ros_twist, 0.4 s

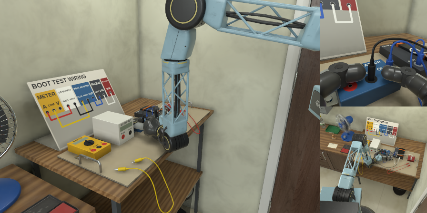R 781 -337 55, 70 -71 -4, -71 -70 0, 22, tips 0 -24 157, 30 122 159, 0 22 160, -30 121 161. Base. Camera 449 606 452, 24 -92 -32, -97 -26 0

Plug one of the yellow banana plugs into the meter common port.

twist: {linear: {x: -0.139, y: 0.082, z: 0.080}, angular: {x: 0.27, y: 0.24, z: -0.09}}
gripper: {position: 0.022}
thumb: {thumb_x: 0.000, thumb_y: 0.005, thumb_z: -0.001}
index: {index_x: 0.000, index_y: 0.003, index_z: -0.003}
middle: {middle_x: 0.000, middle_y: -0.003, middle_z: -0.001}
ring: {ring_x: 0.000, ring_y: 0.000, ring_z: 0.000}
cmd_vel: {linear: {x: 0.000, y: 0.000}, angular: {z: 0.000}}
